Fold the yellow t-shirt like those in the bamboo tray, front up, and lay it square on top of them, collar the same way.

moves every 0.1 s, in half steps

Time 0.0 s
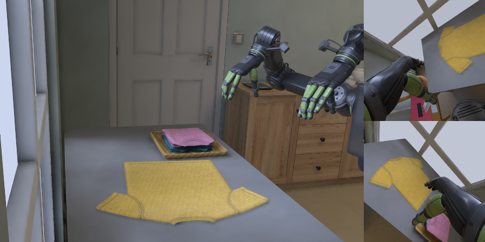C515 R556565589500600501413501451096t515488623i521606624m504606625r487607622l472604602e606557657 L596558514500600499587501549096t515512623i521394624m504394625r487393622l472396602e648515456

R502498498 L502498498
B502497496
B506488487
R498498500 B512475475
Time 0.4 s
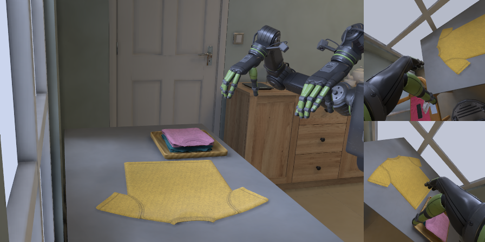C515 R556564593500600501411501454096t515488623i521606624m504606625r487607622l472604602e606558660 L594558517499600500589501546096t515512623i521394624m504394625r487393622l472396602e645515458

B518463463
B522454454
B524448448
B525446446
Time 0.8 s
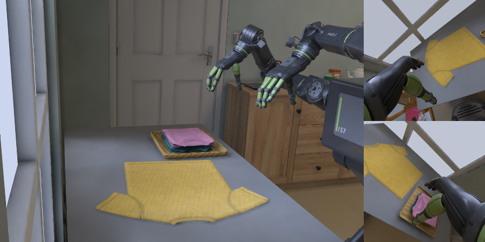C515 R544565625501600501406501467096t515488623i521606624m504606625r487607622l472604602e605558681 L571558545500600499594500533096t515512623i521394624m504394625r487393622l472396602e618515476

B524448447
B522453452
B519460459
B515470469
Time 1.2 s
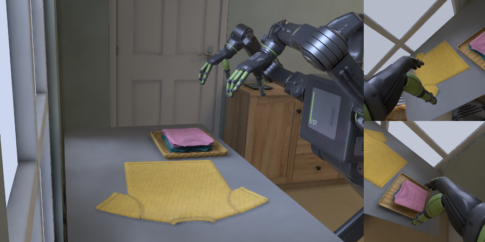C515 R539565656501600500402501480096t515488623i521606624m504606625r487607622l472604602e607557704 L555558573500600499598500520096t515512623i521394624m504394625r487393622l472396602e590515499

B509482481
hold
hold
hold
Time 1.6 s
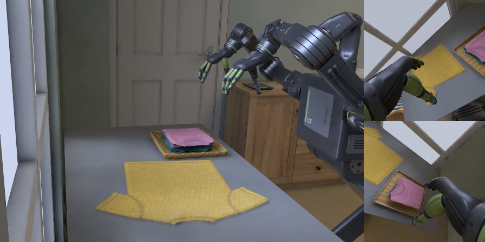C515 R540564660500600501402501482096t515488623i521606624m504606625r487607622l472604602e609556710 L554558576499600500598501518096t515512623i521394624m504394625r487393622l472396602e585515504

hold
hold
hold
hold
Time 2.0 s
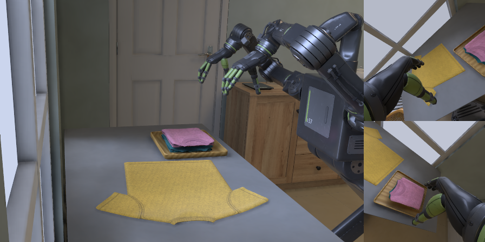C515 R539565661501600500402501482096t515488623i521606624m504606625r487607622l472604602e608557709 L553558577500600499598500518096t515512623i521394624m504394625r487393622l472396602e584515505

hold
hold
hold
R500496498 L500496500
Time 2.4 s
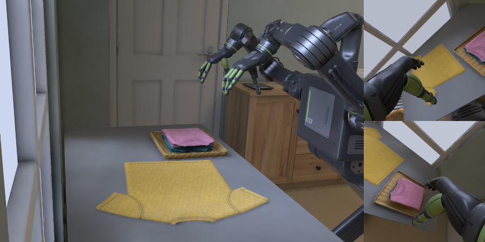C515 R540564660501600501402501482096t515488623i521606624m504606625r487607622l472604602e608557710 L553558577500600500598501518096t515512623i521394624m504394625r487393622l472396602e584515505

R500486500e498494500 L500488500e500488504
R500470498e496478500 L502472498e500472502
R500456496e500458500 L502456496e500460502
R500446496e510440501 L502446496e502454502
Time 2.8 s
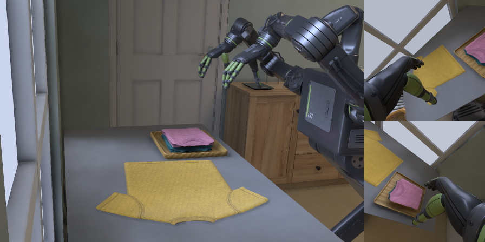C515 R539558660501600501402501482096t515488623i521606624m504606625r487607622l472604602e609551710 L553551577499600499598501518096t515512623i521394624m504394625r487393622l472396602e585510505

R502446498e506446500 L500448498e502454504
R502452498e500456500 L502454498e500456504
R500458498e496466500 L502460498e498458504
R500456498e498462500 L502458498e498458502
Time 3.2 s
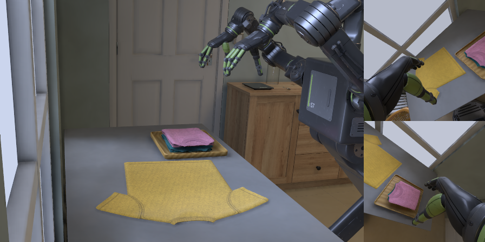C515 R539549661501600501402501482096t515488623i521606624m504606625r487607622l472604602e610540709 L553542577499600499598501518096t515512623i521394624m504394625r487393622l472396602e585500505

R500456496e496464500 L500458498e498458502
R502464496e488480501 L502466498e498460502
R502480496e486500501 L502482498e498474502
L502494498
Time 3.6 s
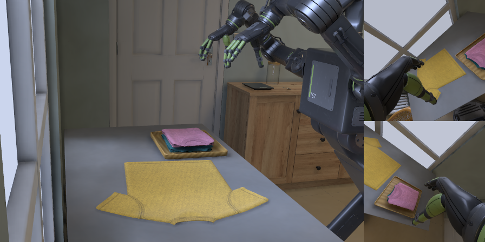C515 R539542660501600500402501482096t515488623i521606624m504606625r487607622l472604602e608534709 L553536577500600499598500518096t515512623i521394624m504394625r487393622l472396602e584492505

hold
hold
hold
R502496498
R500498498
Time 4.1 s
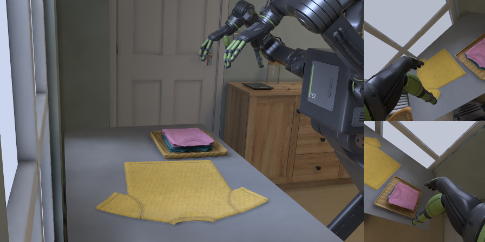C515 R539542660501600501402501482096t515488623i521606624m504606625r487607622l472604602e608534709 L553536577500600499598501518096t515512623i521394624m504394625r487393622l472396602e585493505

R498504498500502500500
R494514498498504498500
R490524495496506496500
R489534491496508496500
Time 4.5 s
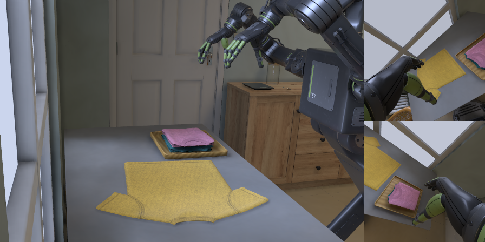C515 R538544660502600500401502484096t515488623i521606624m504606625r487607622l472604602e607536709 L553536577500600499598501518096t515512623i521394624m504394625r487393622l472396602e585493505

R485544487496508496500e484530497
R481552482496510494500e476536494 Le498500502
R480558478496510494500
R478564468496510494500
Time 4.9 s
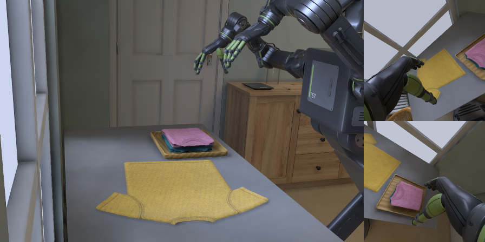C515 R534557657506600496401506491096t515488623i521606624m504606625r487607622l472604602e603543709 L553536577500600499598500518096t515512623i521394624m504394625r487393622l472396602e584493505

R479570458496508494500e465544487
R480568450498506496500e465534485
R484570443500506496500e463530483
R487568435e460532479
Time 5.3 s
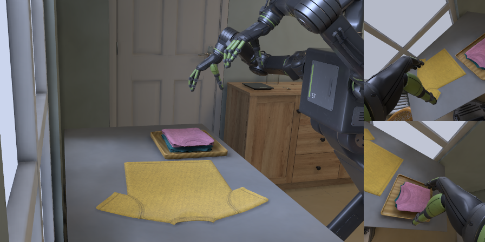C515 R530571649510599494401510496096t515488623i521606624m504606625r487607622l472604602e594552705 L553536577500600499598501518096t515512623i521394624m504394625r487393622l472396602e584493505

R492566429e458532475
R496562423e456528472
R500556422502498502500e452520468
R506550420502494504500e454514468
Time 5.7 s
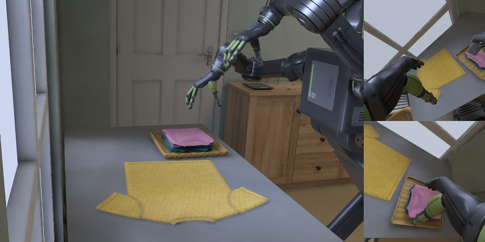C515 R528585633511599495401510497096t515488623i521606624m504606625r487607622l472604602e584558699 L553536577500600499598501518096t515512623i521394624m504394625r487393622l472396602e584492505

R510544423502492504500e456512468
R514538427504492506500e458508469
R515532433503492508500e462506469
R517528439501492508500e466502469
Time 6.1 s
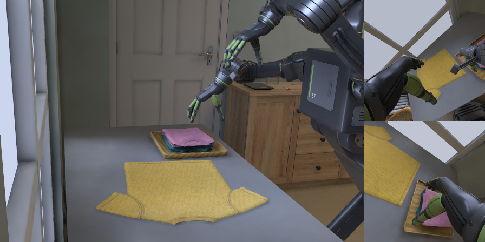C515 R530595616506600498401506490096t515488623i521606624m504606625r487607622l472604602e575560691 L553535577500600499598501518096t515512623i521394624m504394625r487393622l472396602e584492505

R516524447502492506500e470500474
R516518455502492506500e474496476
R515514465502492506500e479496480
R514510473502494504500e485498487
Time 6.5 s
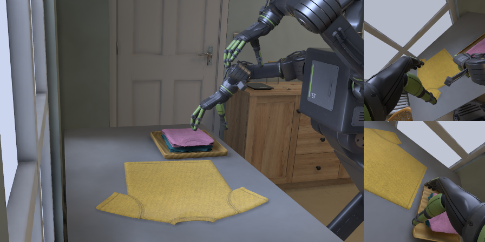C515 R533600606501600500401501484096t515488623i521606624m504606625r487607622l472604602e569559686 L553536577500600499598500518096t515512623i521394624m504394625r487393622l472396602e584493505

R510506481e489500491
R507502489500498502500e494498494
hold
hold
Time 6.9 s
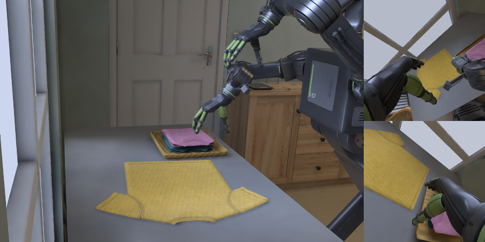C515 R534602604500600500402500483096t515488623i521606624m504606625r487607622l472604602e567559684 L553536577500600499598501518096t515512623i521394624m504394625r487393622l472396602e584492506

hold
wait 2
R502494498
hold
hold
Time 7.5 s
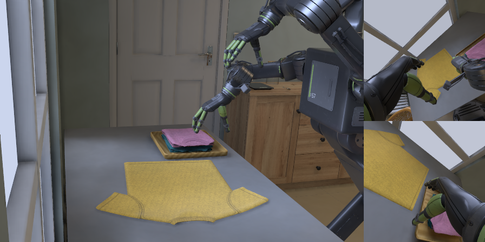C515 R534601604500600500402500483096t515488623i521606624m504606625r487607622l472604602e567559684 L553536577500600499598501518096t515512623i521394624m504394625r487393622l472396602e584492506

Rt500501500i500499500m500499500r500499500l500499500 L502500496t500499500i500501500m500501500r500501500l500501500
R502502498t500512501i500488501m500488500r500488500l500491505 L497512484t500489501i500512501m500512500r500512500l500509505
R502506498t500512501i500486501l500492504 L492526471t500488501i500514501r500512500l500508504
R502508496t500514501i500487500m500488500r500489500 L491534463t500486501i500513500m500512500r500511500
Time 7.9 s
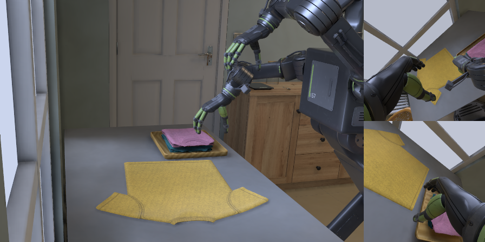C515 R534602604500600500402500483083t515498624i521594625m504597625r488597622l472598606e567559684 L552538574499600499598501518083t515503624i521406625m504404625r488403622l472402606e584494503

R502508496t500513500i500488500m500488500r500488500l501489503 L491538459t500487500i500512500m500512500r500512500l501511503
R502510496t500513500i500488500m500488500r500488500l500487502 L489542455t500488500i500512500m500512500r500512500l500513502
R502510498t500512500i500488500m500488500r500489500l500488501 L489548455t500488500i500512500m500512500r500512500l500512501
R502512496t500511500i500488500m500488500r500488500 L490552453t500489500i500512500m500512500r500512500
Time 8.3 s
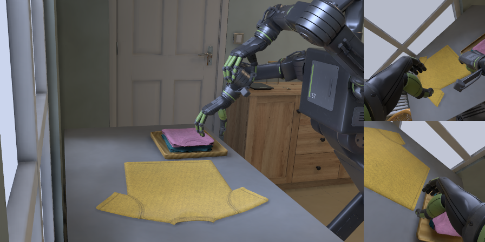C515 R534604603500600500402500483052t515513624i521579625m504582625r488583622l473581610e568561684 L549548565500600500598500518053t515488624i521421625m504418625r488418622l473419610e583501494

R500512496t500509500i500495500m500488500r500488500l500492499 L492554451t500490500i500505500m500511500r500511500l500508499
R500514496t500502500i500495500m500495500r500495500l500498499 L492558449t500497500i500505500m500505500r500505500l500502499
R502514496t500502500m500496500r500496500l500497500 L494560449t500497500m500504500r500504500l500503500e510536453
R502516496i500499500m500499500l500498500 L498564452502502500500t500499500i500502500m500501500l500502500e514534455
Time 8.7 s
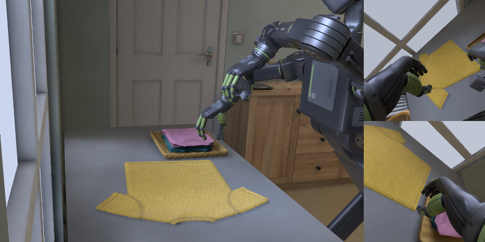C515 R534608603500600500402500483037t515520625i521571625m504572625r488573622l473575609e568562684 L547561555500600500598500518036t515480625i521429625m504428625r488427622l473425609e584509484

R502514498t500509498i500496499m500496499 L502564454t500491498i500504499m500504499e511540457
R500514498t500503500i500498500m500499500 L503566456500500500500t500497500i500502500m500501500
R500518496t501507498i500495499m500498499 L507568458t500500501i500499500
R502518496t500498500i500502500m500501500 L511568463t500503501
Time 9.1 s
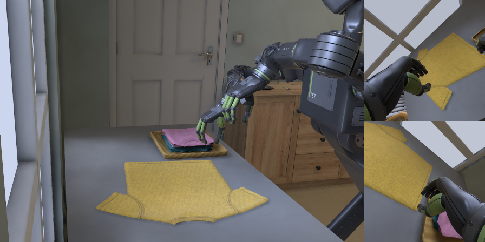C515 R533612602500600500402500482028t515526624i521568625m504569625r488571622l473573609e568564683 L548576546500600500599500517030t515475624i521431625m504430625r488429622l473427609e586518475

R502516498 L515568467i500499500
R500516498i500503501 L518568469
R500516496t500498501 L520568471e510538481
R500516496 L522566476e510534481
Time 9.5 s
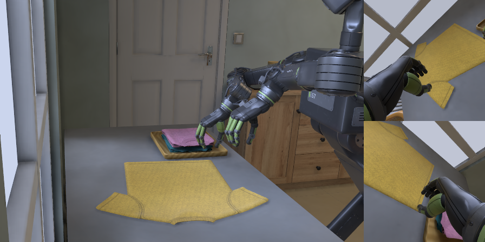C515 R533616602500600500402500482032t515524624i521571626m504570625r488571622l473573609e568566683 L551591539500600500598500517032t515477625i521430625m504430625r488429622l473427609e588527469

R500516498 L522564478
R502516498 L524562480
R502514498 L523558482
R502514498 L525556484
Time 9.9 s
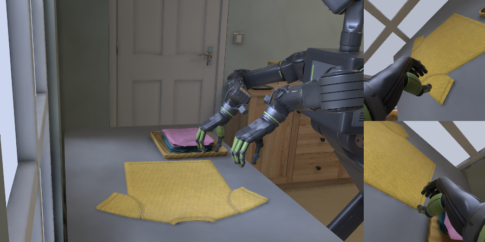C515 R533620601500600500402500482032t515523624i521570626m504570625r488571622l473573609e569568682 L556605535500600500598500517032t515477625i521430625m504430625r488429622l473427609e590536466

R500512498 L525554488e504534494
R500512498 L525550490e502530496
R500512498 L525548492
R502510498 L525544494
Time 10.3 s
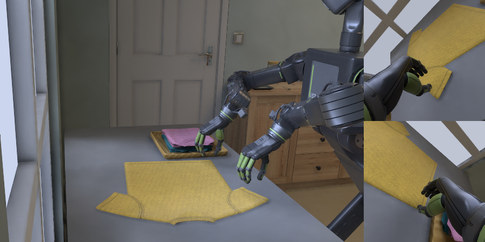C515 R533623601500600500402500482032t515523624i521570626m504570625r488571622l473573609e569570682 L561616532500600500598500517032t515477625i521430625m504430625r488429622l473427609e592543465

R502506498 L524538498
R500508498 L524534498
R500508500 L520528500
L512516499
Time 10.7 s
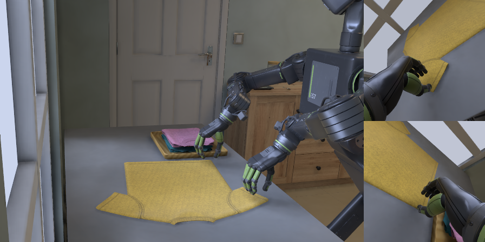C515 R533625600500600500402500482032t515523624i521570626m504570625r488571622l473573609e569571681 L565623532500600500599500517032t515477625i521430625m504430625r488429622l473427609e592550464

L506504500
hold
hold
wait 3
L502496500
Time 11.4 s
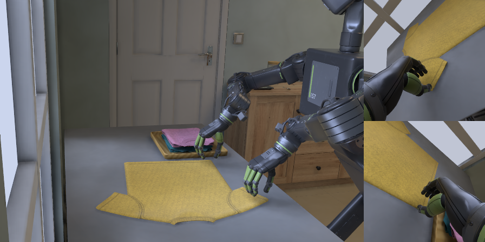C515 R533625601500600500402500482032t515523624i521570626m504570625r488571622l473573609e569571681 L566625532500600500598500517032t515477625i521430625m504430625r488429622l473427609e592550464

hold
hold
hold
R502502498 L502502498
R500508498 L502508496e500498498
